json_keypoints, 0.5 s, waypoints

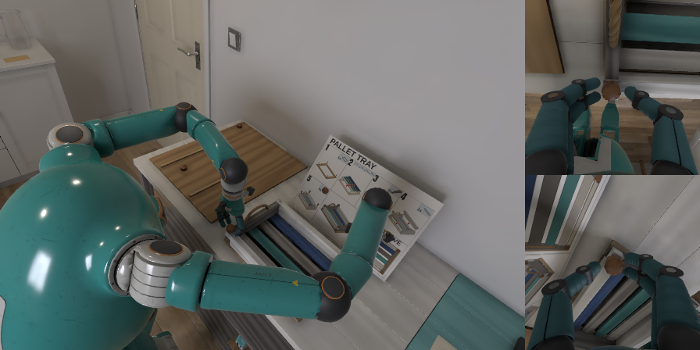R 578 -402 906, 0 -1 -100, -81 -59 1, 34, tips 0 -26 145, 12 25 147, -12 24 146. L 357 -93 906, 0 0 -100, -1 -100 0, 34, tips 0 26 146, 12 -25 146, -12 -25 147. Base. Camera -51 -575 1683, 55 51 -66, 74 -67 10
{"right": {"points": [577.8, -400.0, 1025.8, 599.2, -385.9, 905.5, 555.8, -417.6, 906.1], "thumb": [0.0, -26.0, 145.4], "index": [11.5, 25.3, 146.8], "middle": [-11.5, 24.4, 146.2]}, "left": {"points": [357.4, -93.2, 1026.1, 356.8, -120.0, 906.0, 357.6, -66.1, 906.1], "thumb": [0.0, 26.1, 145.5], "index": [11.5, -25.0, 146.2], "middle": [-11.5, -24.8, 146.8]}, "base": [0.0, 0.0, 0.000]}

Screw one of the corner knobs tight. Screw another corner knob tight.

{"right": {"points": [576.6, -399.1, 1026.0, 572.2, -373.9, 905.7, 579.6, -427.2, 906.3], "thumb": [0.0, -26.1, 145.3], "index": [11.5, 25.4, 146.8], "middle": [-11.5, 24.4, 146.1]}, "left": {"points": [359.3, -92.5, 1026.0, 381.7, -105.7, 905.8, 335.5, -78.0, 906.3], "thumb": [0.0, 26.3, 145.1], "index": [11.5, -25.4, 146.1], "middle": [-11.5, -25.2, 146.4]}, "base": [0.1, 0.0, 0.000]}
